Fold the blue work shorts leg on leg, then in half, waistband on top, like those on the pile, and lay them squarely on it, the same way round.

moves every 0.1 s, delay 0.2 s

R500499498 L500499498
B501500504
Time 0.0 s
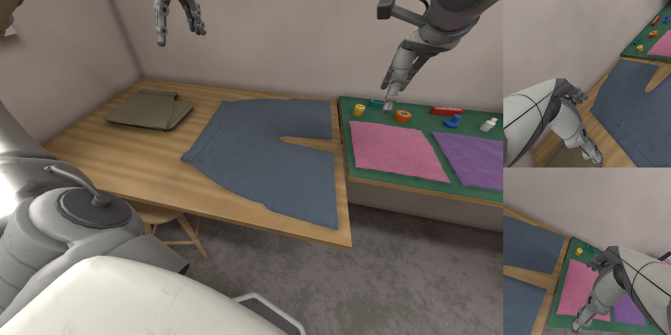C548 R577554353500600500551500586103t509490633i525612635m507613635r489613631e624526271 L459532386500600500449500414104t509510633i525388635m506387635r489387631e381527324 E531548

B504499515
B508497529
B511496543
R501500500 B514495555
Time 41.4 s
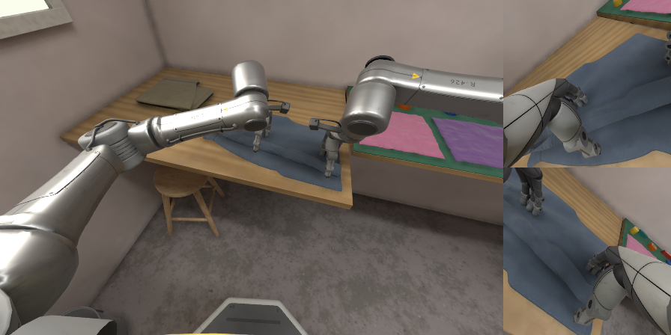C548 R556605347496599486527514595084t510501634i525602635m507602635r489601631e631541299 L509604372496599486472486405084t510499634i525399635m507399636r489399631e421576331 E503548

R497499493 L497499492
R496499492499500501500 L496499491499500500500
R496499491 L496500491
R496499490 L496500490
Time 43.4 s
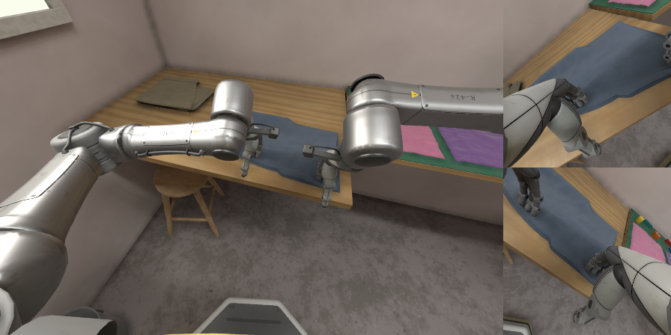C548 R547604323494598480527521594084t510501634i525601635m507601635r489601631e629541302 L500604346495598482473481406084t510499634i525399635m507398636r489399631e408571328 E503548

R496494490498500500500 L495494488
R497492495 L497493491e498492501
R498490497499500500500e499492499 L498491494e497486501
R499489498 L499489496e497483502
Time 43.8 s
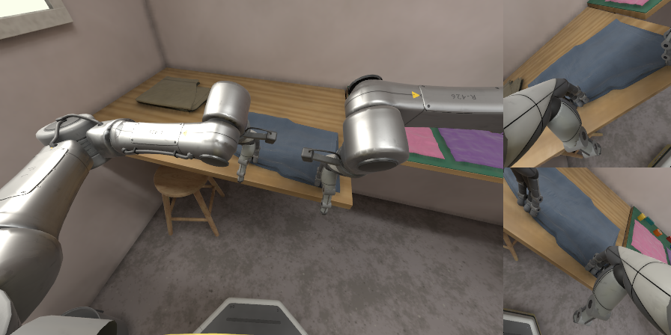C548 R545602318494597477527523593084t510501634i525601635m507601635r489601631e627540303 L498603341494598480473480406084t510499634i525399635m507398636r489399631e406568329 E503548

R500488498 L499487497e498482502
R500487499 L499487497e497486501
R499487499 L499487498
R499487499 L499487498
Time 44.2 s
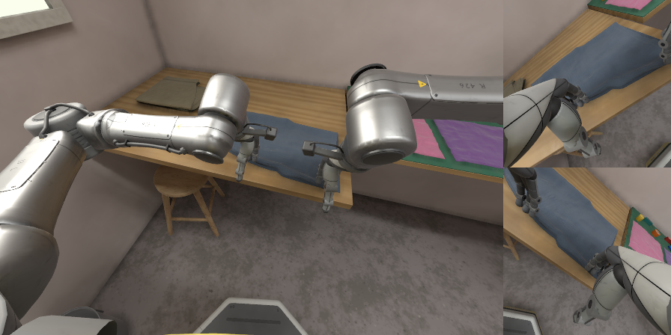C548 R545598318493597477527524593084t510501634i525601635m507601635r489601631e627537303 L497599339494598480473479406084t510499634i525399635m507398636r489399631e405562329 E503548

R499488499 L500488498
R500489499 L500489498
R500491499 L500491499
L499494499
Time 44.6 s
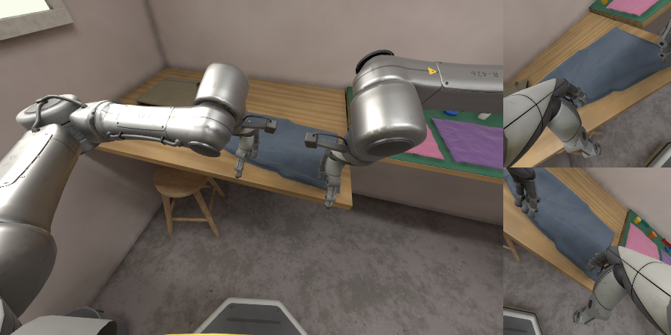C548 R545594318493597477527524593084t510501634i525601635m507601635r489601631e627534302 L497594339494598480473479406084t510499634i525399635m507398636r489399631e406559330 E503548

hold
R499499499
hold
hold
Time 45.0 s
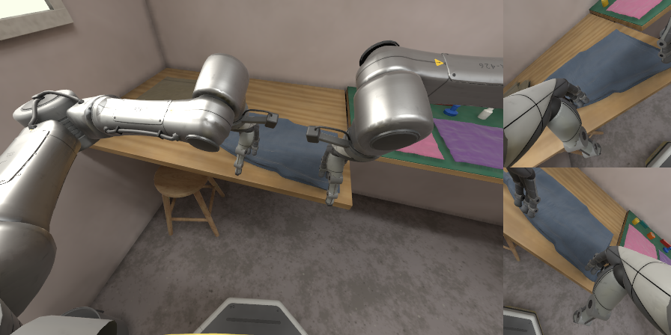C548 R545592318493597477527524593084t510501634i525601635m507601635r489601631e627533302 L497592339494598480473479406084t510499634i525399635m507398636r489399631e406557330 E503548

R500499499
R500498499 L500498499
R500493499e500495499 L500493499e499494500
R499485499e500488500 L500486499e499487500
R499478499e500482500 L499478499e499481500
R499475499e500479500 L499474499e500478500
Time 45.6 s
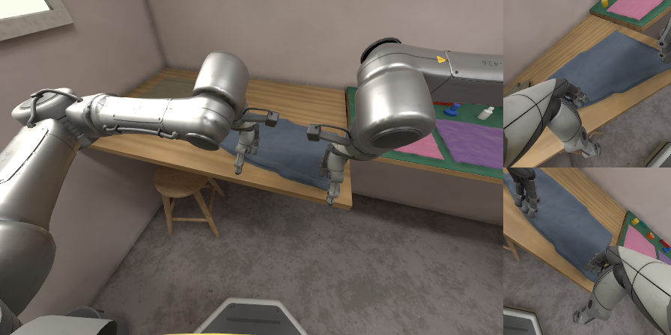C548 R545590317493597477527524593084t510501634i525601635m507601635r489601631e627532301 L497591339494598480473479406084t510499634i525399635m507398636r489399631e406556330 E503548

R500475499e501479499 L499475499e500478500
R500479499e501481500 L500479499e500481500
R499479499e500480500 L500479499e500481500
R499482499e500483501 L500482499e499483500
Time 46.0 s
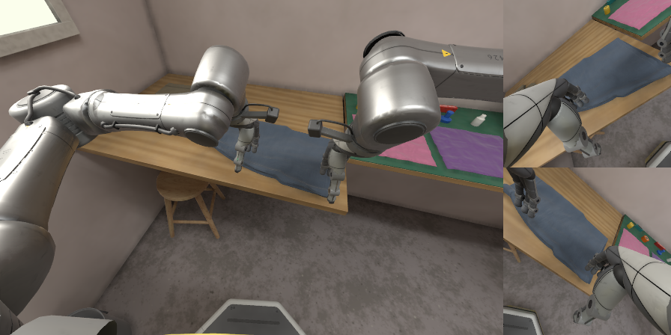C548 R545589318493597477527524593084t510501634i525601635m507601635r489601631e628531301 L497589339494598480473479406084t510499634i525399635m507398636r489399631e406555330 E503548

R499480499e500482500 L499480499e500482499
R499481499e500483500 L499481499e500484499
R500483499e500485500 L499483499e499485500
R500483499e501485500 L500483499e499484500
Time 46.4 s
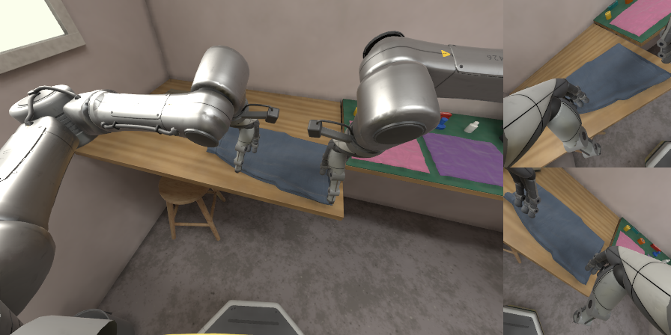C548 R545589318493597477527524593084t510501634i525601635m507601635r489601631e627531301 L497589339494598480473479406084t510499634i525399635m507398636r489399631e406555330 E503548

R499482499e500484501 L500482499e500483500
R499481499e500483501 L500481499e500483500
R499481499e500482501 L499481499e499483500
R500484499e500483501 L499484499e499484499
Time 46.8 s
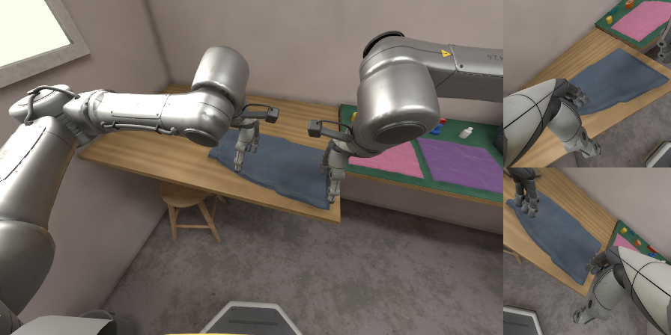C548 R545589317493597477527524593084t510501634i525601635m507601635r489601631e627531301 L497590339494598480473479406084t510499634i525399635m507398636r489399631e406555330 E503548

R500490498e500489501 L499490499e499490500
hold
hold
R499499500 L500499499
